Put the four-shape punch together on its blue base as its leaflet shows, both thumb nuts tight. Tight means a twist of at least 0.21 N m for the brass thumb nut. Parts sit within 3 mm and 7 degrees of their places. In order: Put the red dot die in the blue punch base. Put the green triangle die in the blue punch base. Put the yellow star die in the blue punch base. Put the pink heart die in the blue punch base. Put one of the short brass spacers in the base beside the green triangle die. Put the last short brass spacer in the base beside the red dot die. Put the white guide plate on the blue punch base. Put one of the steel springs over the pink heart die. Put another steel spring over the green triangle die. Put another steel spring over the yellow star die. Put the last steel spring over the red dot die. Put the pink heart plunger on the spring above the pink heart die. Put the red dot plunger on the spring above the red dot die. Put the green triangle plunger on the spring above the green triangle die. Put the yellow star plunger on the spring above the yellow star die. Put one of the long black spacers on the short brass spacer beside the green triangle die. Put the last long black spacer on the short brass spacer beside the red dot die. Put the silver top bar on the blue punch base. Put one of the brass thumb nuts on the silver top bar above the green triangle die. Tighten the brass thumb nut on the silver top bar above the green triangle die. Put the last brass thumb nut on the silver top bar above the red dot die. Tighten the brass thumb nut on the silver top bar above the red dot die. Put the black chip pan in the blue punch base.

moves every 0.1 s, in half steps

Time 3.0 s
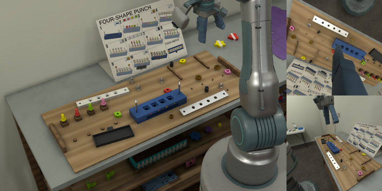C540 R550711575500600499423500436090e567610489

R500498496
B505499500
B518497500
R497498501 B533494501
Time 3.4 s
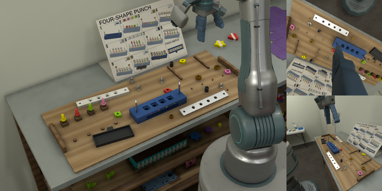C540 R549710578500600500423500436090e565610492

B543492501
B544491501
B537493501
B522496500
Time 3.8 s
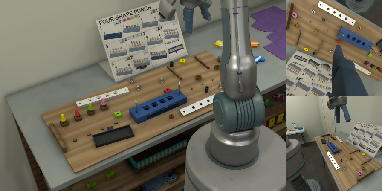C540 R540711593500600499423499436090e557610507

hold
hold
hold
hold
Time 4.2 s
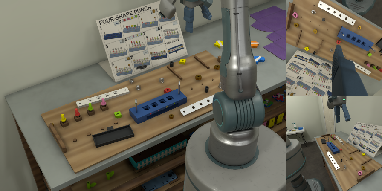C540 R540710593500600499423500436090e556609508

hold
hold
hold
R500498496
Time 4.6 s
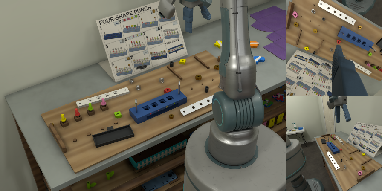C540 R539711594500600499423500436090e556610508

R499506497e497510505
R499520497e498524504
R499536497e498538504
R500546496e499546506
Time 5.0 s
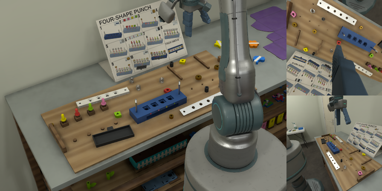C540 R539715594500600499423500436090e556614509

R500550496e499546506
R500546496e499546506
R501540498e498544504
R501538498e498544504
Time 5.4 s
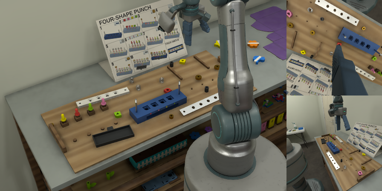C540 R539726594500600499423499436090e556623509

R499538497e498544504
R500540496e498544504
R500538496e499544502
R500532496e500544500
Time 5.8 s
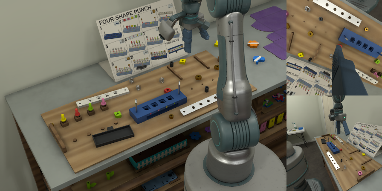C540 R539736594500600499423499436090e556632509

R499520497e500536500
hold
hold
hold
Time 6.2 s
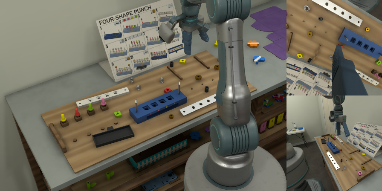C540 R539737594500600499423500436090e556636508

hold
hold
R487516500499534502460
R473534505499570502460
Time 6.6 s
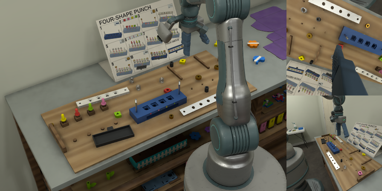C540 R538738594500600499418499443089e555637509

R465544508498592504460
R468540507500598504464
R471536506502602505500
R472534507502604505500
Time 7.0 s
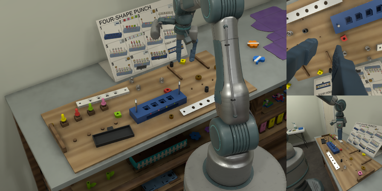C540 R532748596497600499400497509036e553639514

R472534507502604505500
R474532508503604504500
R475532506505602504500
R476532504505602503500
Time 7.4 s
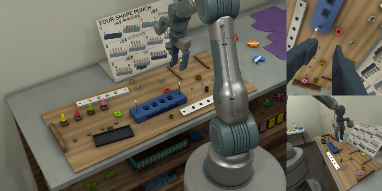C540 R526755599496600504434494575035e550641518

R480534506505604503500
R482536505504604502500
R486540502504604500500
R488542501504604500500
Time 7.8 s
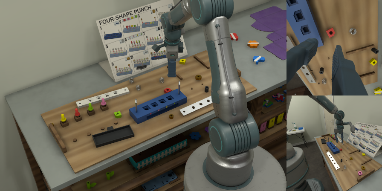C540 R523763600500600508504492600035e546644521

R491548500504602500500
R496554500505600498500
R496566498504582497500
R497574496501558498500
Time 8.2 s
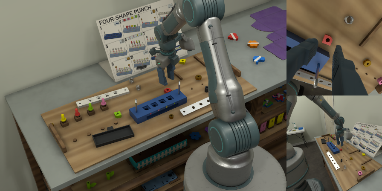C540 R521778600509599508570488571035e541649527

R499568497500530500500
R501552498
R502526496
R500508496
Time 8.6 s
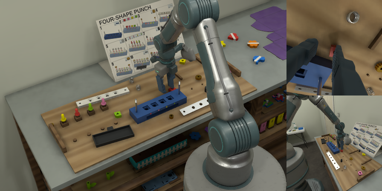C540 R521787600509599507575488565035e539655534

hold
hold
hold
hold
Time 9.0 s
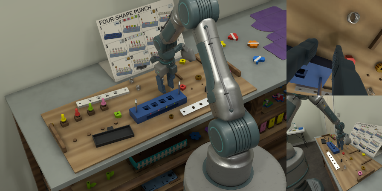C540 R521787600509599507575488565035e539655534

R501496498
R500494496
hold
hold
